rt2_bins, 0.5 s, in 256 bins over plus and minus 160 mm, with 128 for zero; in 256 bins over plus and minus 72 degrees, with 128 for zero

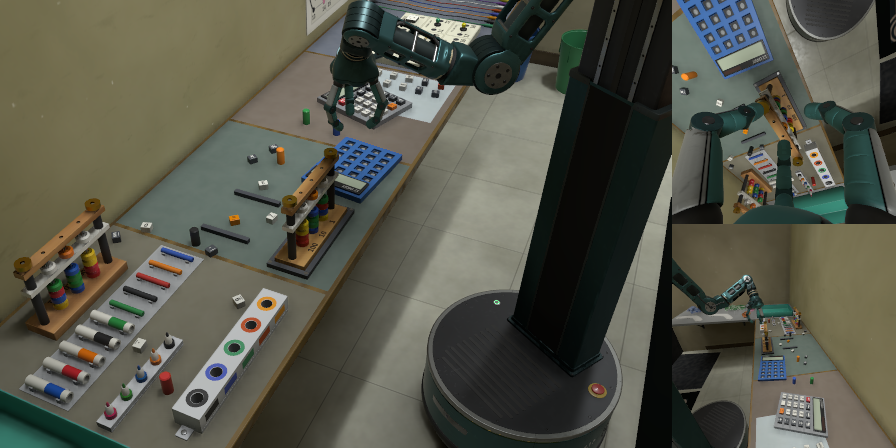R 428 -237 267, 0 0 -100, 40 91 0, 55, tips 0 -36 153, 31 18 152, -31 18 152. Base. Camera 1135 788 1008, -42 -65 -63, -84 54 0

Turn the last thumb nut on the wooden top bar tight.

1 128 128 128 128 128 128 160 128 128 128 128 128 128 128 128 128 128 128 128
